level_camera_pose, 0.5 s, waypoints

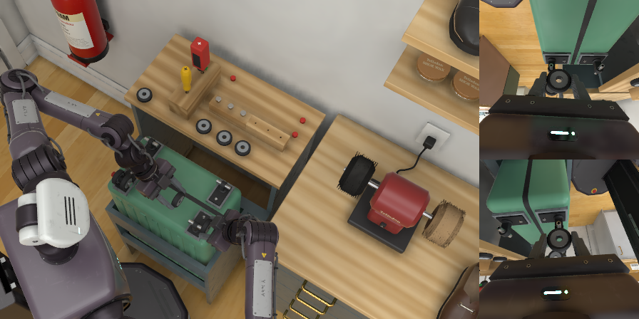R -38 1572 491, -52 79 32, -52 0 -85, 48. L -136 1556 576, 53 80 -29, 56 -7 83, 49. Base. Camera 2448, 3 91 41, 100 -3 0
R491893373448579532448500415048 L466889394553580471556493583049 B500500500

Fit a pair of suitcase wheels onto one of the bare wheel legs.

R491893373448579532448500415039 L469893385553579468553500585039
